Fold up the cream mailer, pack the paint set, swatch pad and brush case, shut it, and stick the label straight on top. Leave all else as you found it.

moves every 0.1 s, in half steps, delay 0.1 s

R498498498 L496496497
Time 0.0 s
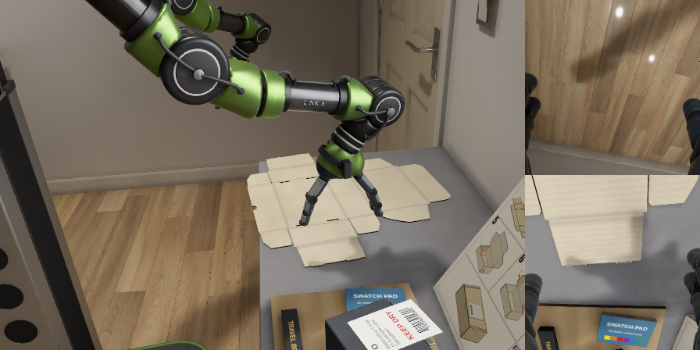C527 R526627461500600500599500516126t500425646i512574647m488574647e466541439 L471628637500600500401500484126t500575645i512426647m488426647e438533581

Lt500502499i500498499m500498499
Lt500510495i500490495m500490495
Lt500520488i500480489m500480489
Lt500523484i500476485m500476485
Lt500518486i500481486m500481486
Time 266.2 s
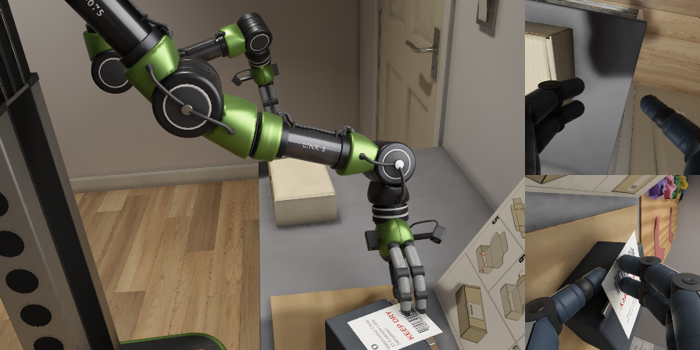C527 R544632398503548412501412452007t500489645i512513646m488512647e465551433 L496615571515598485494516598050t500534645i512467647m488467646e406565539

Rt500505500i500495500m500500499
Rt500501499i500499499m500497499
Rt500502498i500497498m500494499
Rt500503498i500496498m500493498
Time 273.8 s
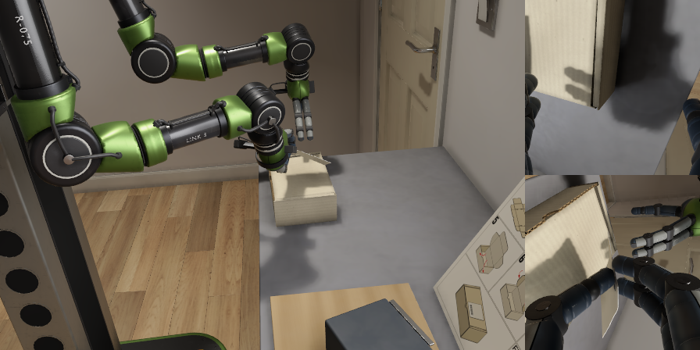C527 R502614508526547584513412545000t500494644i512508646m488508646e415565428 L515624555501594467495533594126t500575645i512426646m488426647e429562542

R488552499
R488548499
R490544497
R492538498
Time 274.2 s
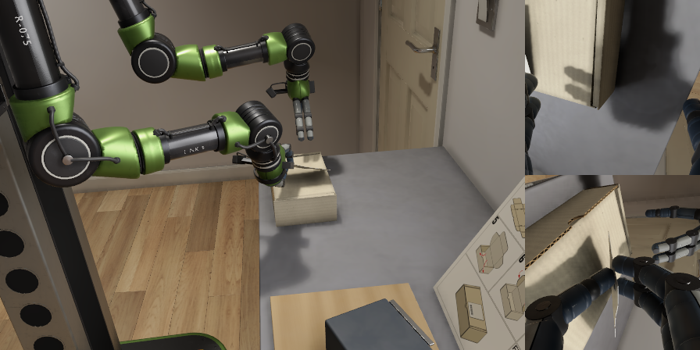C527 R501623508526547584513412545000t500494644i512508646m488508646e414565428 L515624555501594467495533594126t500575645i512426646m488426647e429562542

R494526498
hold
hold
hold
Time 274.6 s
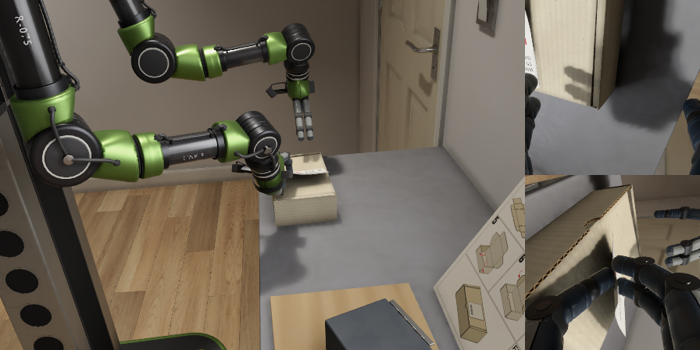C527 R500627507526547584513412545000t500494644i512508646m488508646e414565428 L515624555501594467495533594126t500575645i512426646m488426647e429562542

hold
R498498499t500503499i500498499m500497499
R498496499t500499500i500499500m500499500
Rt500498500i500502500m500502500
R498496499t500497500i500503500m500503500
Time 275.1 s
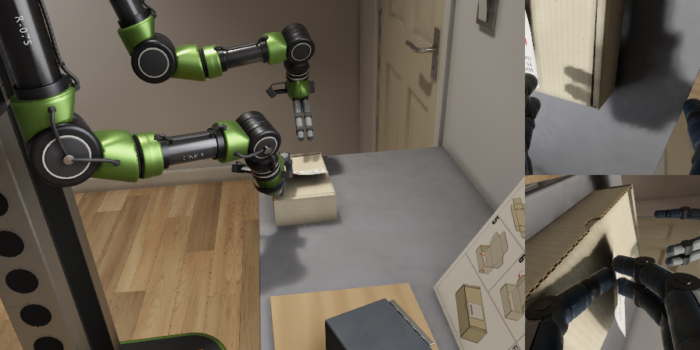C527 R500627508526547584513412545000t500494644i512509646m488508646e414565428 L515624555501594467495533594126t500575645i512426646m488426647e429562542

Rt500496500i500504500m500505500
Rt500493500i500505500m500506500
Rt500491501
Rt500492501
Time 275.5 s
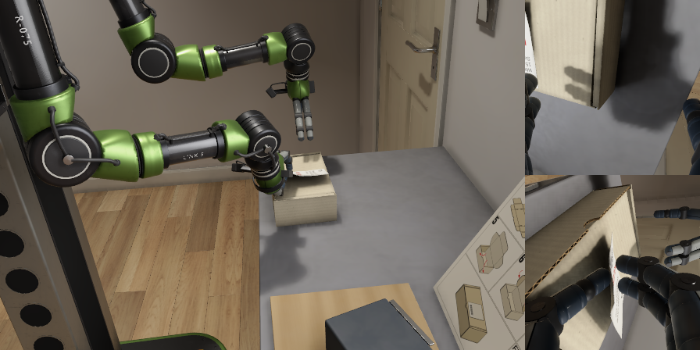C527 R500627508526547584513412545006t500489644i512512646m488513646e414565428 L515624555501594467495533594126t500575645i512426646m488426647e429562542

Rt500494501
Rt500496501i500501501
hold
hold
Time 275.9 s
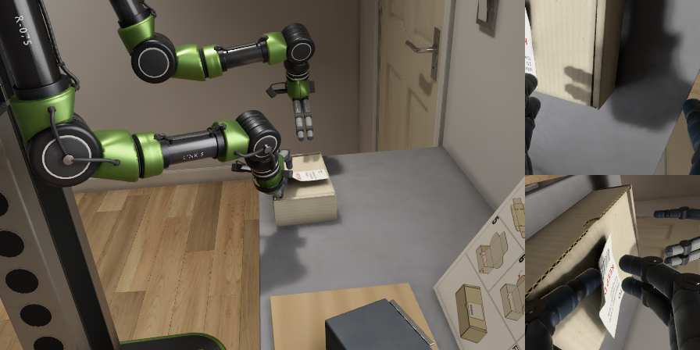C527 R500627508526547584513412545017t500481645i512515646m488515646e414565428 L515624555501594467495533594126t500575645i512426646m488426647e429562542

Rt500500501
Rt500501500 L497500495
L500508471
Rt500502500 L502518440
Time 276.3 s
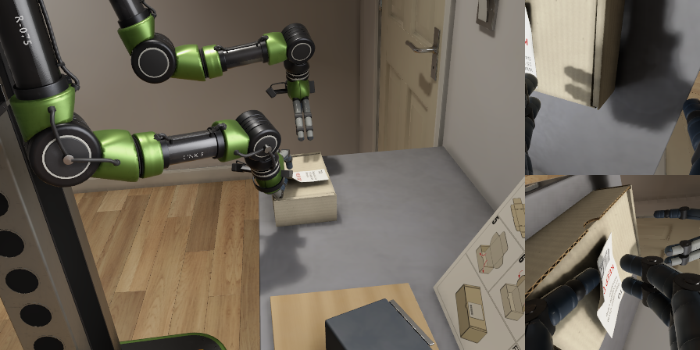C527 R500627508526547584513412545018t500480646i512515647m488515646e414565428 L515624555501594467495533594126t500575645i512426646m488426647e429562542

Rt500502500 L503528414
Rt500502500 L503532405
L503542412
L501548428
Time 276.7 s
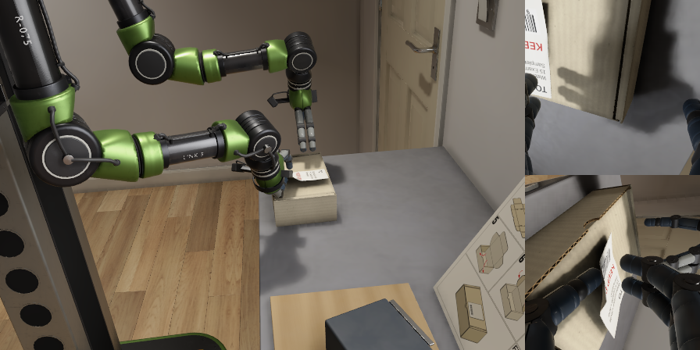C527 R500627508526547584513412545016t500483646i512515647m488515646e414565428 L515627544501594467495533594126t500575645i512426646m488426647e429562540

L500548452
L499540475
Rt500501499 L498532491
L497528497
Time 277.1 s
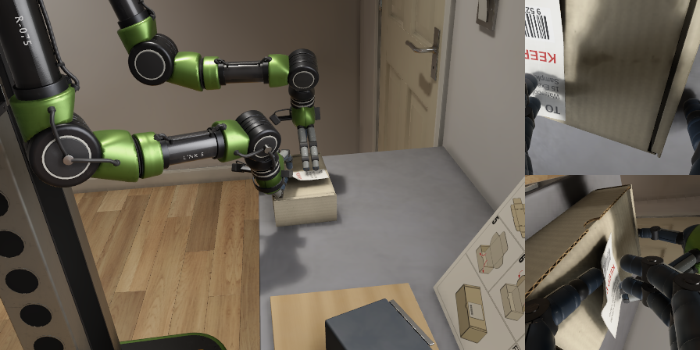C527 R500627507526547584513412545015t500483646i512515647m488515646e414565428 L516635534501594467495533594126t500575645i512426646m488426647e431562538

L498528499
L498526499
L498524499
Li500504502m500506502
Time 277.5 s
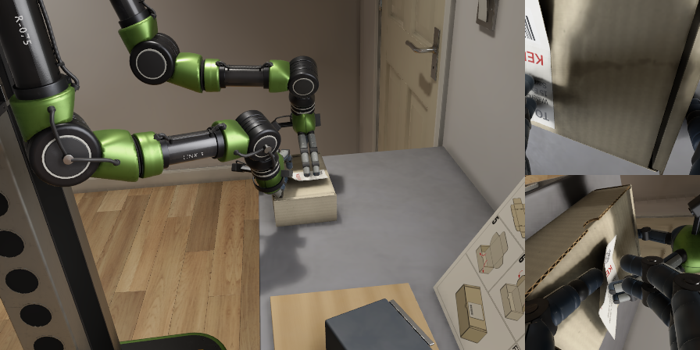C527 R500627508526547584513412545015t500483645i512515647m488515646e414565428 L516638534502594466495534594126t500575645i512424645m488423645e431562538

L497514497i500507503m500509503
Li500509504m500511504
Li500510505m500512505
Li500511505m500513505
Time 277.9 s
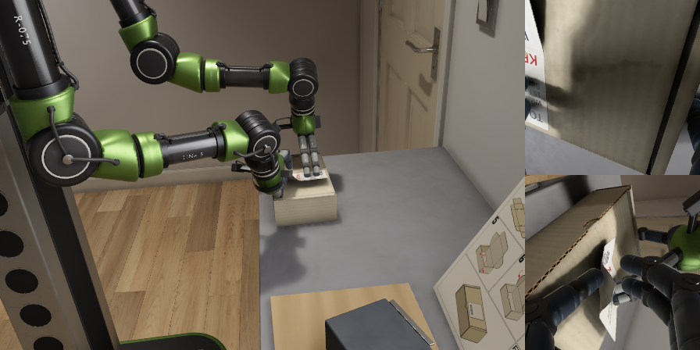C527 R500627508526547584513412545015t500483645i512515647m488515646e414565428 L516640534502593464496536593126t500575645i512420644m488419643e432562539

Rt500500501 Li500512505m500515506
Li500513505m500516506
L494510498i500514506m500517507
R497500497 L491512502510496501500i500515506m500518507
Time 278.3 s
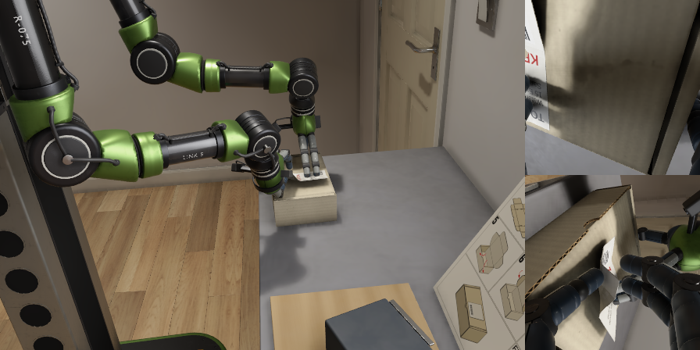C527 R500627507526547584513412545015t500483646i512515647m488515646e414565428 L516640534502593463496537593126t500575645i512421644m488420644e432562539

R495500497 L491512504510494503500i500516506m500518507
R491500494t500501499 L488512505510492503500i500516506m500519507
R491498494 L488512505510492503500i500517506m500520507
R489498493 L486512505510492503500i500518506m500521507
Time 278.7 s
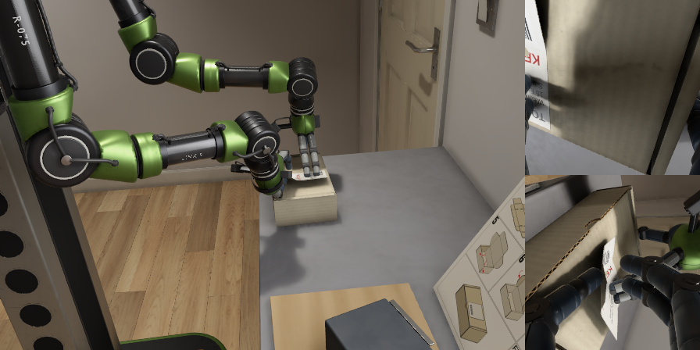C527 R500627507526547584513412545016t500482646i512515647m488515646e414565428 L516639534503593463494537593126t500575645i512422645m488421644e431562539

L486512505510492503500i500519506m500522507
Li500520506m500523507
Li500521507m500524508
Li500521507m500525508
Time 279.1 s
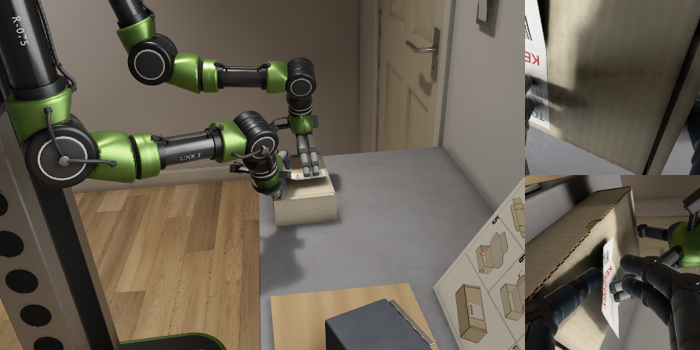C527 R499627507526547584513412545016t500483646i512515647m488515646e413565427 L515639534504593463491537593126t500575645i512422645m488422645e430562539

Rt500502499 Li500522507m500525508
Rt500502498 Lm500526507
Li500522506m500526507
Li500523506m500527507
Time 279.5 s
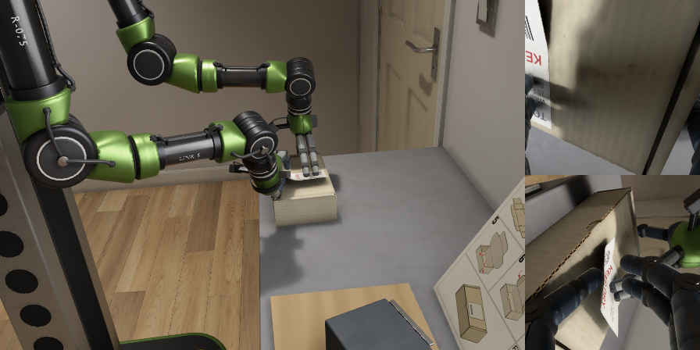C527 R499627506526547584513412545015t500483646i512515647m488515646e413565427 L514639534504593463491537592126t500575645i512423645m488423645e430562539

hold
Li500523506m500527507
L494516507
R493502494t500501500 Li500522506
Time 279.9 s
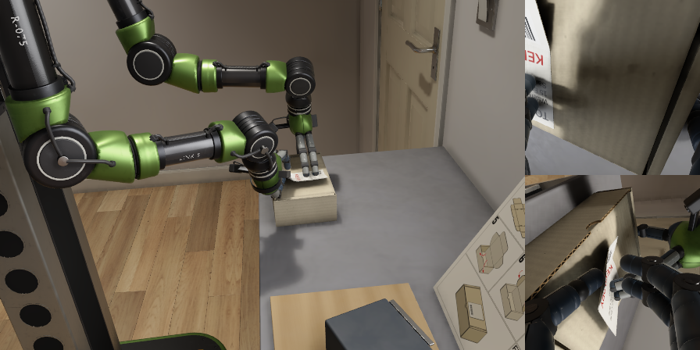C527 R499626507526547584513412545014t500484645i512515647m488515646e413565427 L514639534504593463491537592126t500575645i512425646m488425646e430562539

R489502493 Li500522506m500527507
R489502495t500499501
R489502495t500498501 Li500522506
R489502495t500497501 Li500522507m500528507
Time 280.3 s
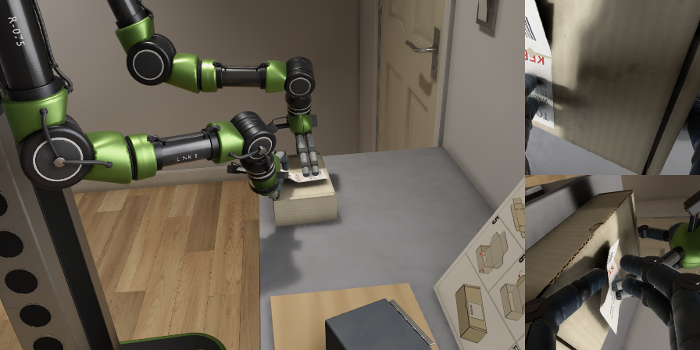C527 R498626506526547584513412545012t500486645i512515647m488515646e412565427 L514639534504593463491537592126t500575645i512426646m488425646e430562539

R489502495
R488500497
R488500497 Lm500528507
R490500497
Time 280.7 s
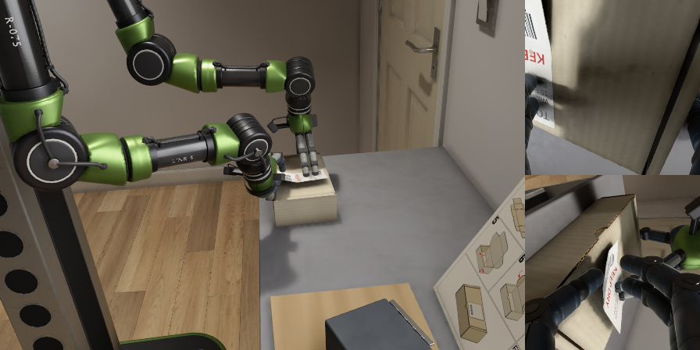C527 R496627505526547584513412545015t500483646i512515647m488515646e410565426 L514639534504593463491537592126t500575645i512426647m488425646e430562539

R490500497
R490500497 Li500522506m500528507
R489502495
hold
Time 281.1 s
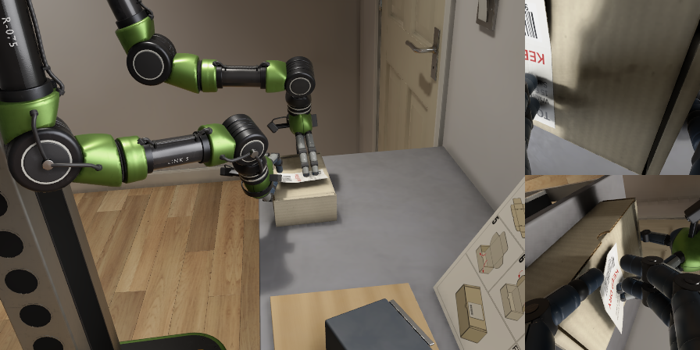C527 R494627504526547584513412545015t500483646i512515647m488515646e408565425 L514639534504593463491537592126t500575645i512426647m488425646e430562539

hold
Lm500529507
R499500502
hold
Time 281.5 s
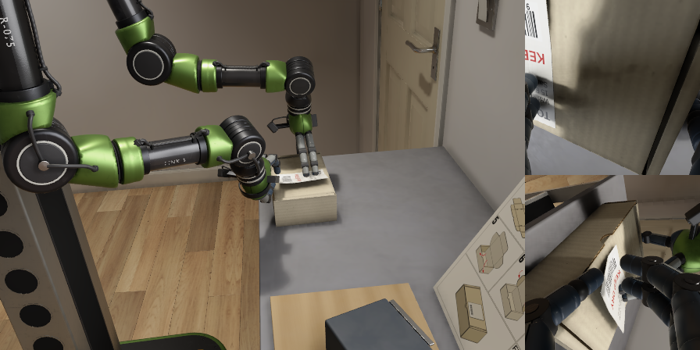C527 R493627503526547584513412545015t500483646i512515647m488515646e407565424 L514639534504593463491537592126t500575645i512426647m488426646e430562539

hold
hold
hold
R501500504
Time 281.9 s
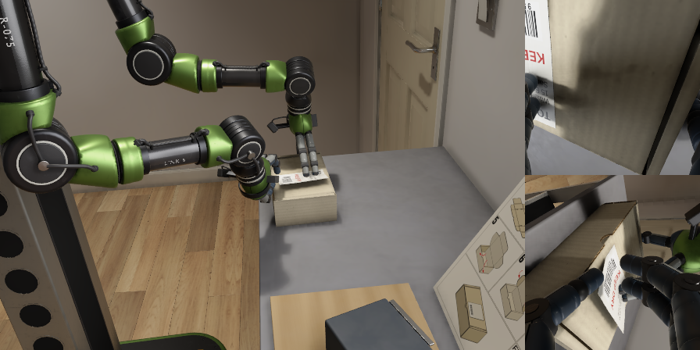C527 R493627503526547584513412545015t500483646i512515647m488515646e407565424 L514639534504593463491537592126t500575645i512426647m488426646e430562539

R503500505
hold
hold
hold
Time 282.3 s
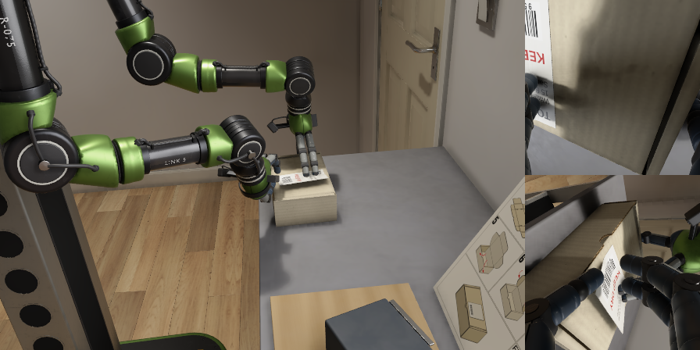C527 R493627504526547584513412545015t500483646i512515647m488515646e408565424 L514639534504593463491537592126t500575645i512426647m488426646e430562539

R497476503t500495500i500505500m500505500 L495494505i500522505
R495454505499502502500t500493500i500508500m500508500 L494472509
R503448511492512506500t500494500i500507500 L490458520510500503500i500519505m500527507
R518460519485522510500 L486460538508504502500m500519504
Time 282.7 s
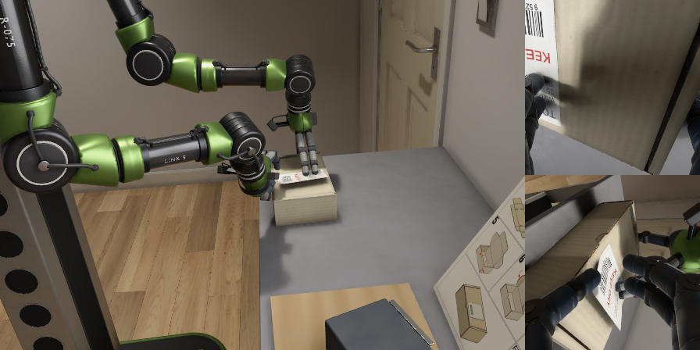C527 R493624504526547584513412545023t500479646i512519647m488519646e407565424 L514637534504593464490536593123t500575645i512435649m488434649e429562539

R529478524478530513500 L481472561506508502500i500498500m500509502
R536490528474534514500 L479490579504510501500i500484496m500490498
R538498529473536516500 L482516566i500482495m500478494
R540500529473536516500 L489538541502506499500i500486496m500478494
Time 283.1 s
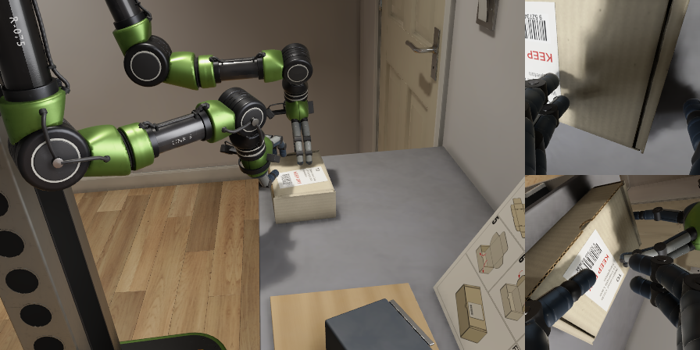C527 R497620507534557575526418551030t500476646i512523647m488523646e411565426 L512632543502594466493534594114t500575645i512440651m488449653e427563540

R542500530473536516500 L496548515m500485495
R542502530473536516500 L497546503
R546504529475534516500 L498532499
R553510525477530515500 Li500501500
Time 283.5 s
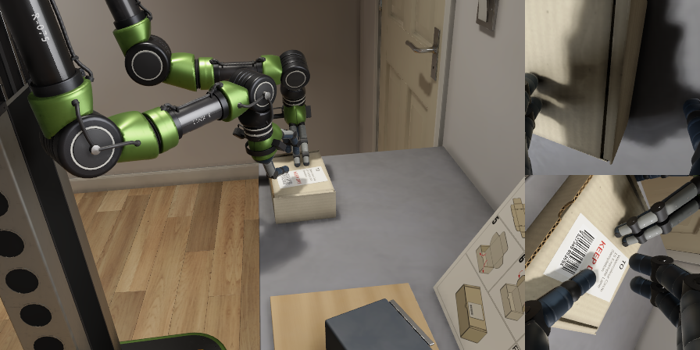C527 R503620511541569560541428555030t500476646i512523647m488523646e422565434 L511638548501594467496533594126t500575645i512426647m488427647e427563541

R563522519483520510500 Li500504501
R570530511 Li500506502m500505502
R553526502 Li500507503m500507503
Li500509503m500508504
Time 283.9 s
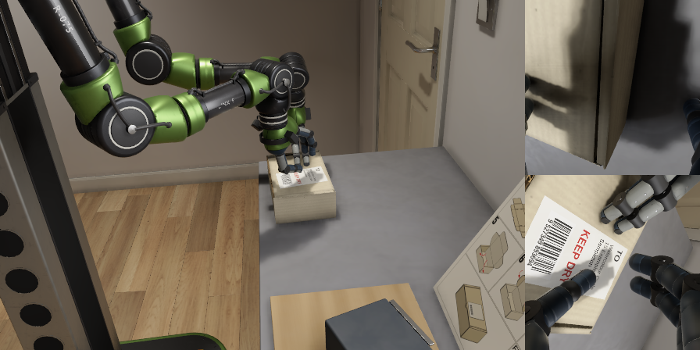C527 R513623515544579544555438556030t500476646i512523647m488523646e433562444 L511640549502593464496536593126t500575645i512421644m488421644e427563541

Li500510504m500509505
R501500498 Li500510504m500510504
Li500511504m500510504
Li500511504m500511504
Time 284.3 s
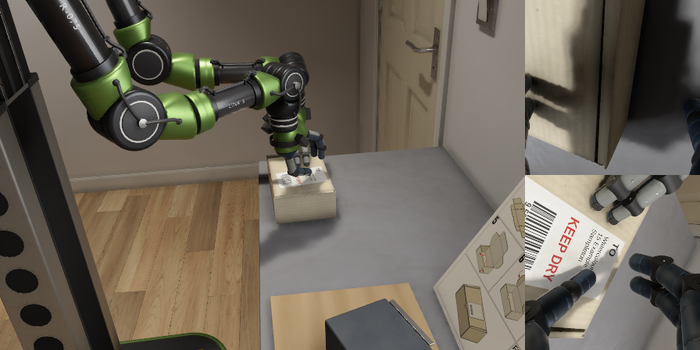C527 R517625515544579543555439556030t500476646i512523647m488523646e436561446 L511640548502593464496536593126t500575645i512422644m488422645e427563541

R499506504500504500500 Li500511505m500511505
R499518512500508500500 Li500511505m500511505
R491526518500512500500 Li500512505m500512505
R481528518500518500500 Li500513505m500513505
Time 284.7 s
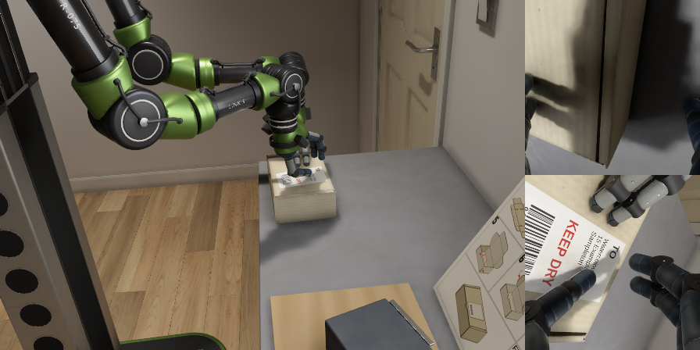C527 R517627516545579542557438555030t500476646i512523647m488523646e437561446 L511639548503593464496537593126t500575645i512423646m488423646e427563541

R466520512502524501500
R448516502502530501500 Li500513505m500513505
R433510494502534501500t500494501 Li500514505m500514505
R426510488499536502500t500492502
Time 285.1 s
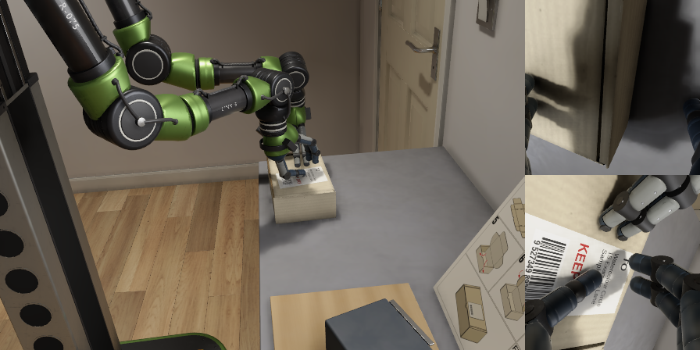C527 R512629518551578536563438546024t500482644i512523647m488523646e435561447 L511639548503593463496537593126t500575645i512424646m488424646e427563541

R433508496499538502500t500490503 Lm500514505
R447506511499542502500t500489503 Li500515505m500515505
R471506523500544500500t500487503
R496506532500542500500t500486503 Lm500515505
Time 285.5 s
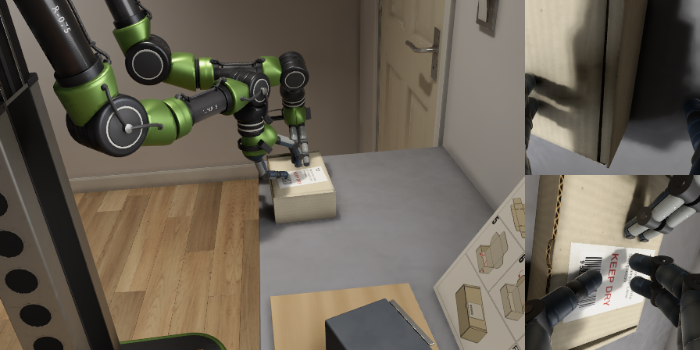C527 R503629518557578524572438532024t500482644i512523647m488523646e429563444 L511639548503593463496537593126t500575645i512425646m488425646e427563541

R521506530500534500500t500486503 Li500515504
R546506523501522502500t500486503
R563508513501512502500t500486503 L496516499
R575510508500508500500t500486504
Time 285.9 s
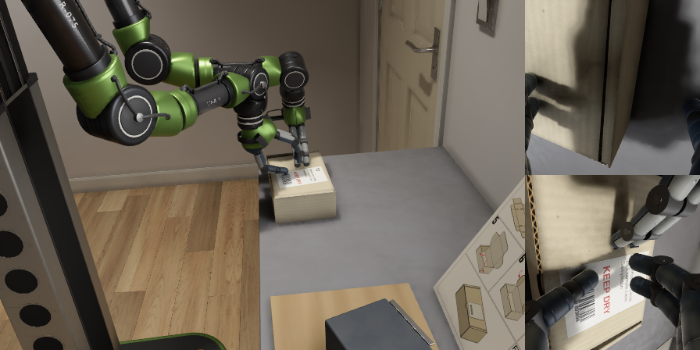C527 R504629522560578514576438519028t500479644i512523647m488523646e432561450 L511639548503593463496537593126t500575645i512426646m488425646e427563541

R578510504500506500500 Lm500515505
R578512502t500486504
R574512495
R567514483 Li500515505
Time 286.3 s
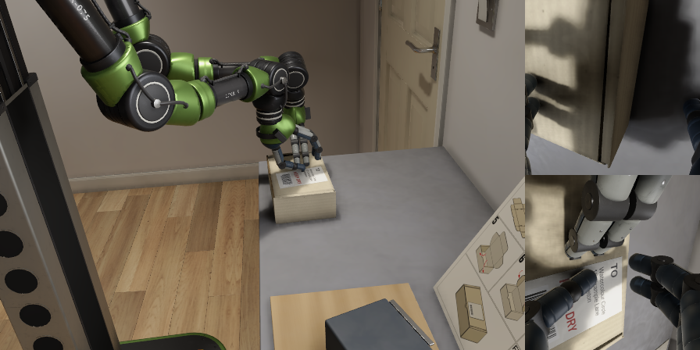C527 R517628524560579512577439516029t500477645i512523647m488523646e440558456 L511639548503593464496537593126t500575645i512426646m488425646e427563541

R551516466500496500500
R534516445501492498500
R516516432499490498500t500486503 Lm500516505
R498516429499488498500
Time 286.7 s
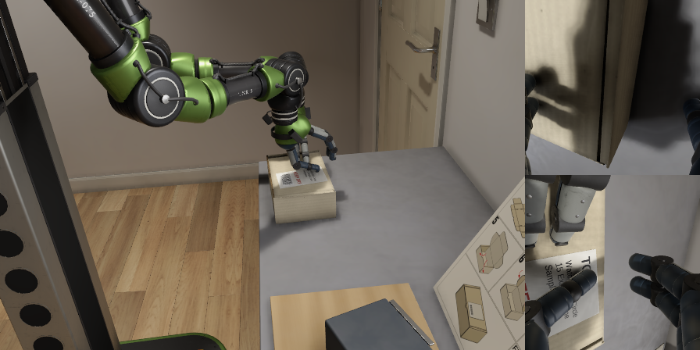C527 R524628520560579514577438517029t500477645i512523647m488523646e444556457 L511639548503593463496537593126t500575645i512425646m488425646e427563541

R477516440498490499500 Lm500517505
R454516455498492499500t500484503
R437516471498494501500 Li500517506
R427516480498494501500t500483503 Lm500517506
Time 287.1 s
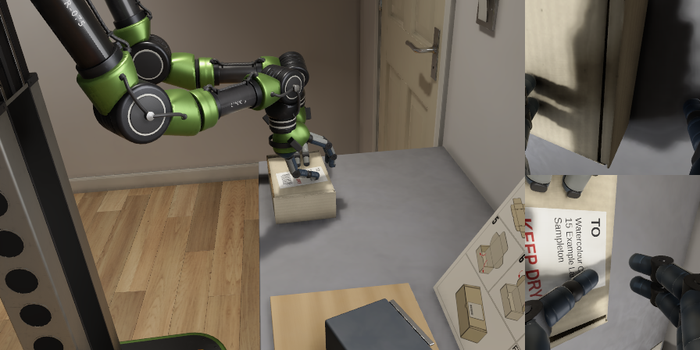C527 R521628511560578517575438521028t500479645i512523647m488523646e439560449 L511639548503593463496537593126t500575645i512425646m488425646e427563541

R423516486498494501500t500482503 Lm500517506
R423516487t500481503
R425510488499496502500 Lm500518505
R431500488499496502500t500480503 Li500517505
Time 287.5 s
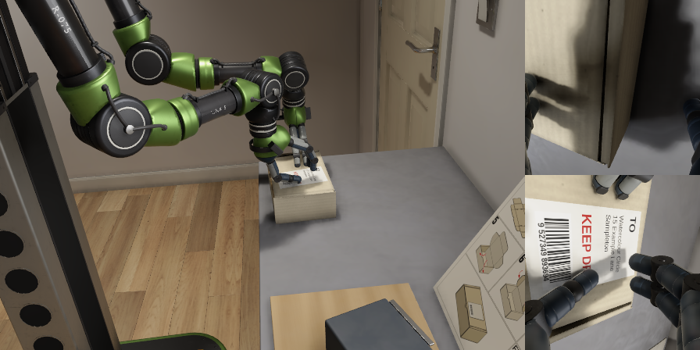C527 R510628510560578519575438523028t500478645i512523647m488523646e431563444 L511639548503593463497537593126t500575645i512425647m488425646e427563541

R442480486499496502500t500480503
R456458486
R470454488 Lm500517506
R486464492t500499500
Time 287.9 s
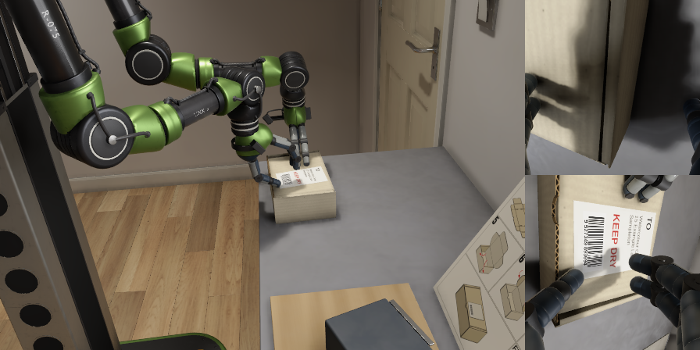C527 R501626508559579519575438525042t500464648i512523647m488523646e424564438 L511639548502593463497537593126t500575645i512426647m488426646e427563541

R493482496t500512498
Rt500515498
R500498500 Li500517505
Rt500506499 Lm500518505
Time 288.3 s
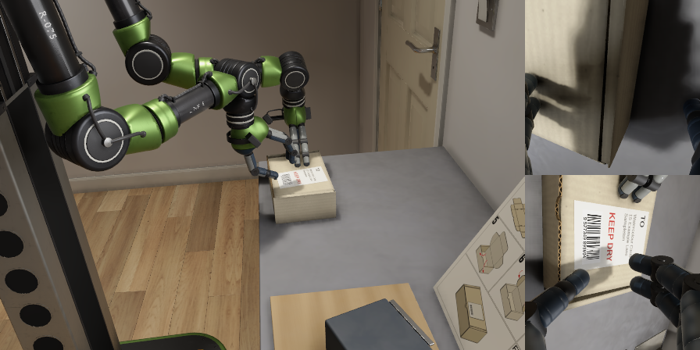C527 R499621507559579520575438525036t500470647i512523647m488523646e423565437 L511639548503593463497537593126t500575645i512426647m488426647e427563541

hold
hold
hold
R501500498
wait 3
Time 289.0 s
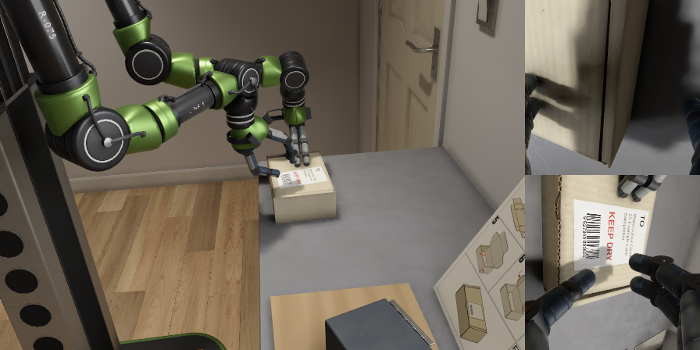C527 R499621507559579520575438525030t500476646i512523647m488523646e422565437 L511639548503593463497537593126t500575645i512426647m488426646e427563541

R482478481t500496500i500504500m500504500 L496492499
R465454460t500488500i500512500m500512500 L496466501m500518506
R451438437498496499500t500480500i500520500m500520500 L495440503510498503500i500516504
R450436424496490501500t500480500i500521500m500521500 L492422506i500510502m500512503
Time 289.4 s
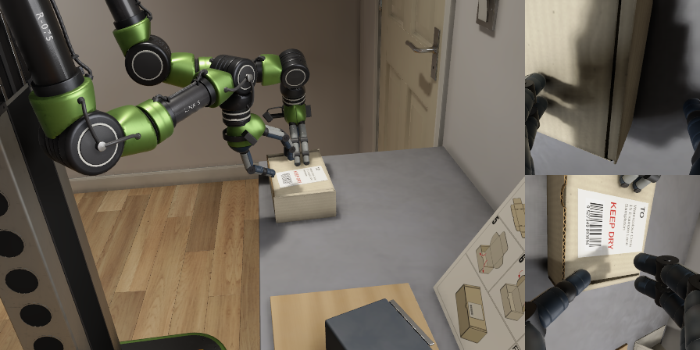C527 R497617504558579520575438525045t500468646i512530647m488530647e420565434 L511636548502594465496535593122t500575645i512436650m488435650e427563541

R458452416491478502500 L481412509506498500500i500494498m500496498
R473470410487468503500m500507500 L463414515507500498500i500487497m500486496
R485490411484462504500 L436430514510498494500i500486496m500485495
R494500414482458505500 L410450511513498491500m500490497
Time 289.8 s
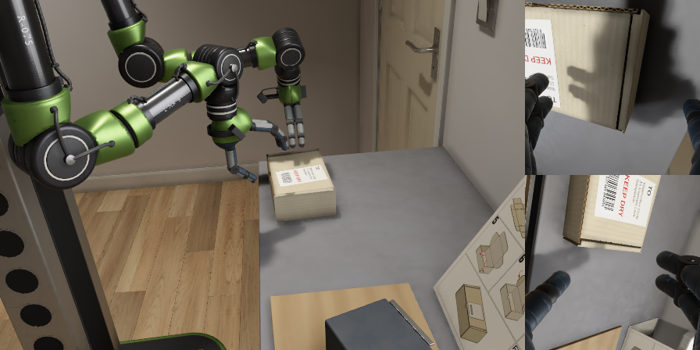C527 R491610490555580523571441537079t500452646i512548647m488547647e412565425 L508623550503595468495532595126t500575645i512432649m488433649e423564541

R498506417482458505500 L391466506516496488500
R498506415480458505500 L382472506518496486500
R498506417480458505500 L379474505518496486500
R496506416480458505500 L385476504516496488500
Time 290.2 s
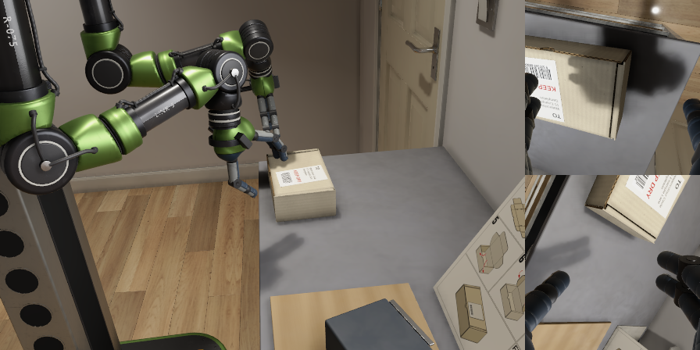C527 R490610477546584527562447559079t500451646i512548647m488548647e406564422 L492617552510597477495524597126t500575645i512426647m488426647e404565539

R498508417480456505500 L417484502511496490500
R500508417480456505500 L454490502
R500508417480456505500 L483496502502500499500
R501508418480458505500 L496500501
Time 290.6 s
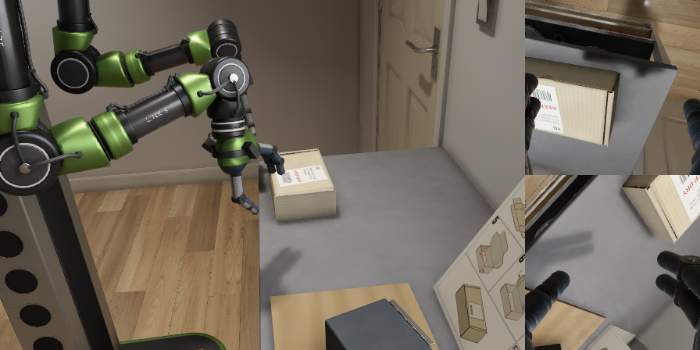C527 R490611463537589528546456577079t500451646i512548647m488548647e402564421 L479614552515597483494518598126t500575645i512426647m488426647e386563537

R501506418482458505500
R500506417482458505500
R498506417480456505500
R497506418480456505500
